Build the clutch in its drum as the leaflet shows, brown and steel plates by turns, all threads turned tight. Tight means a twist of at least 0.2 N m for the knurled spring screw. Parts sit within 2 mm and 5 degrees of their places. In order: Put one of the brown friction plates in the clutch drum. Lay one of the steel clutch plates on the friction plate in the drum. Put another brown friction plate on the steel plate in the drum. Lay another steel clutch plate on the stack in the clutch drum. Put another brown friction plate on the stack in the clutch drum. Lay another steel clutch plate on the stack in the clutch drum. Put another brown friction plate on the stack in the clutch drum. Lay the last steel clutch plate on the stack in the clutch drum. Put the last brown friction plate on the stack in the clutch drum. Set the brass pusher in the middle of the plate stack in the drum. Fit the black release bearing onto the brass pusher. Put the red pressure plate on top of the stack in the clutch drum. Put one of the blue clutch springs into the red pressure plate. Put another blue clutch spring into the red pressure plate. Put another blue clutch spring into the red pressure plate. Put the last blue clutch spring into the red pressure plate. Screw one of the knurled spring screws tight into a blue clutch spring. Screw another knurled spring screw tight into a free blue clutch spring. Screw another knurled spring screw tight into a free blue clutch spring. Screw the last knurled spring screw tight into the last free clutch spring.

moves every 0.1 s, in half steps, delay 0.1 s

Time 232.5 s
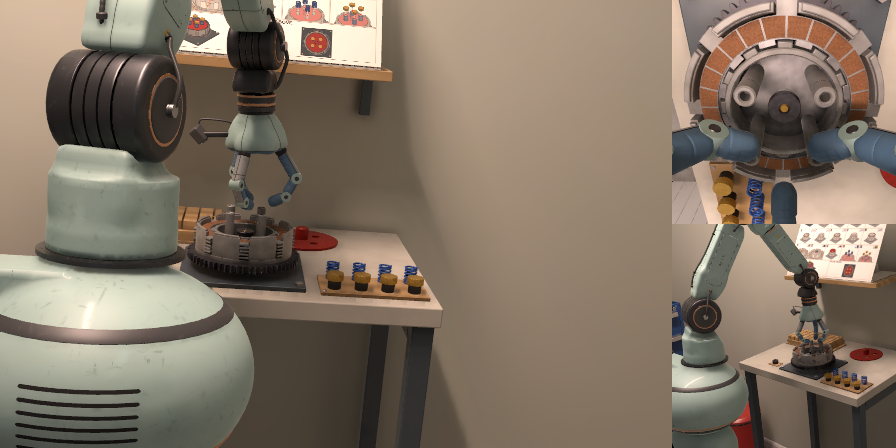C513 R477577600507600501539496592037t500473633i523513633m477513632e455449546

hold
hold
R502500505501508502500
R506500513502518505500
R512498521502530510500
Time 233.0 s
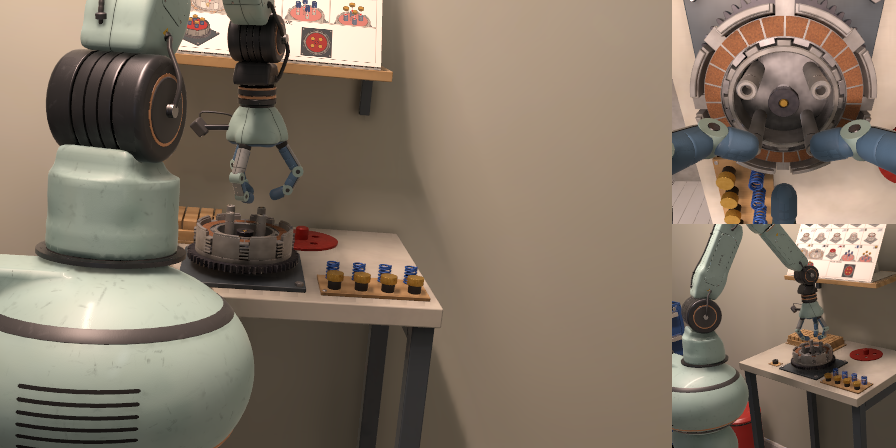C513 R477575601506600501542496591038t500473633i523514633m476514632e454448545

R515498528504540514500
R515500535505548517500
R514502536505552517500
R514504536505552517500
R515504535505552517500
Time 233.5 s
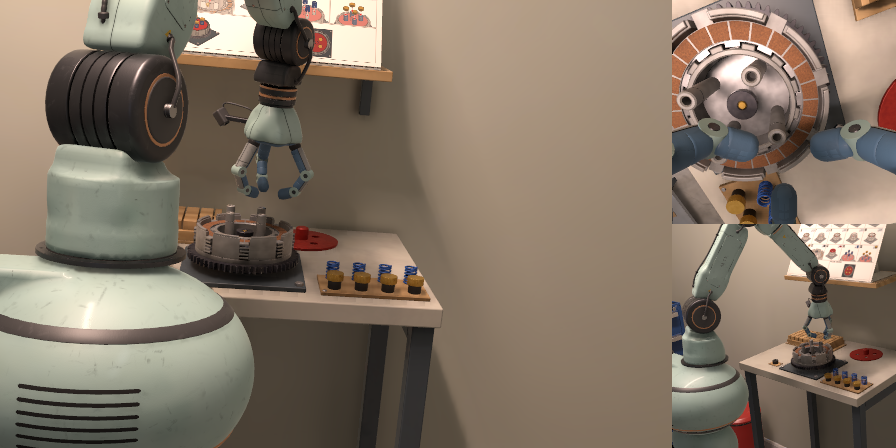C513 R480575609494600505573501568038t500473633i523514633m476514632e459451550

R515506535507552516500
R515508535507550516500
R514510537506550519500
R514512537506552519500
R514514537507552516500
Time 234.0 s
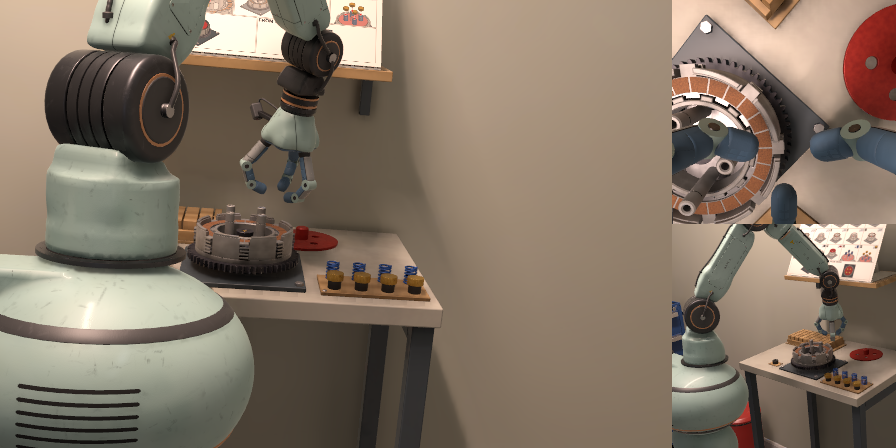C513 R483576619483597515595513527038t500473633i523514633m476514632e465455554

R515514535507552516500
R513514534507550516500
R514516536505550517500
R512516536505552517500
R512518536507552516500
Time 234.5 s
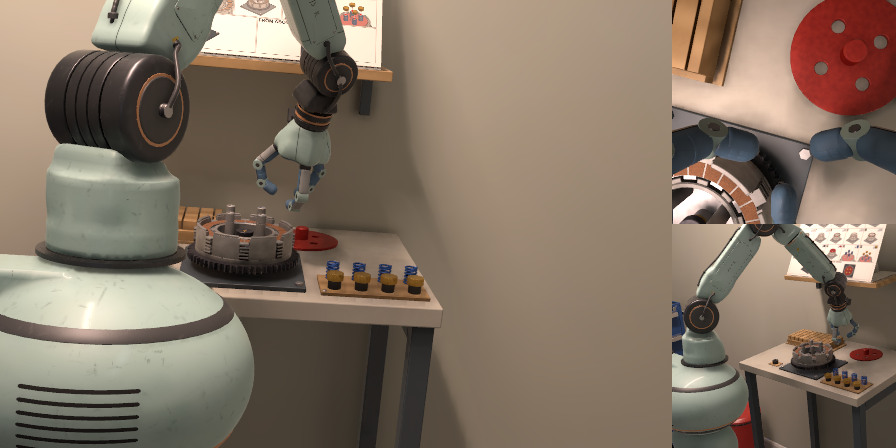C513 R487580628478593529595527485038t500473633i523514633m476514632e470460558

R511518535507550516500
R511518535505550517500
R510518537505552517500
R510520537507552516500
R509520535507552516500
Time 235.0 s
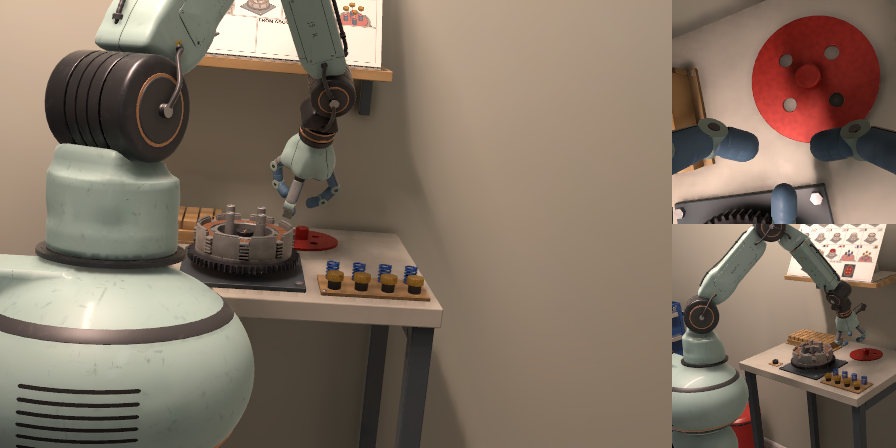C513 R490585640482587545569544442038t500473633i523514633m476514632e473465563

R507518536507550516500
R506518539507550516500
R507520541505552517500
R508518538505550515500
R508514538504546514500
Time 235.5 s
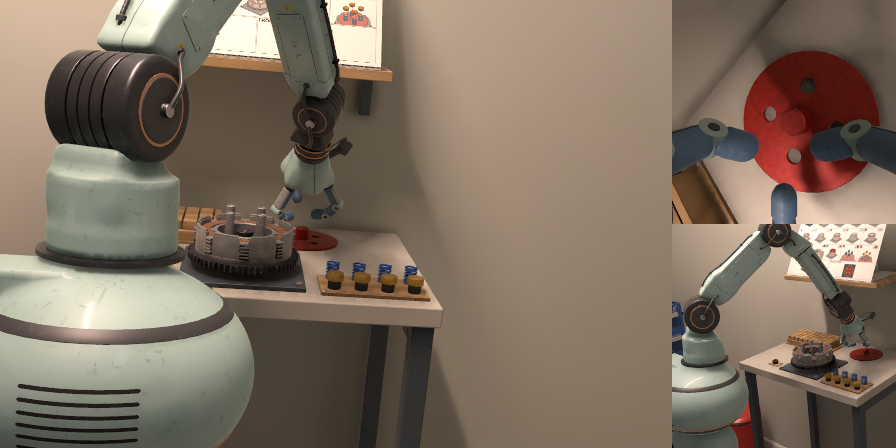C513 R493589649491583556531555423038t500473633i523514633m476514632e472470568

R504510529503536512500
R502506519501522508500
R502502510501510502500
hold
hold
